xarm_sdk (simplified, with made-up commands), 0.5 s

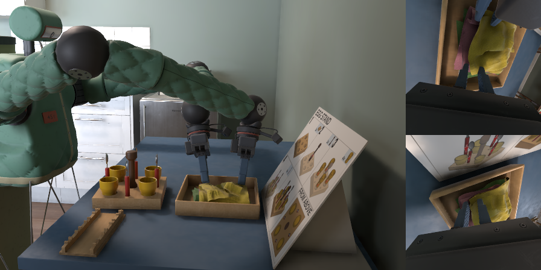R 880 -223 52, -6 -35 -93, 12 -93 34, 20. L 775 -234 53, 24 -39 -89, 12 -90 43, 22. Base. Camera 993 -1276 419, -21 95 -22, 98 22 2
right.set_servo_cartesian([880.1, -222.8, 51.7, 159.9, 5.6, 5.2])
right.set_gripper_position(153)
left.set_servo_cartesian([775.1, -233.7, 52.5, 154.2, -9.7, 12.1])
left.set_gripper_position(174)
base.move(0.0, 0.0, 0.0)

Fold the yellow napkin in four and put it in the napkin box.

right.set_servo_cartesian([879.9, -218.6, 64.3, 159.9, 5.6, 5.2])
right.set_gripper_position(171)
left.set_servo_cartesian([774.7, -230.5, 64.4, 154.1, -9.7, 12.1])
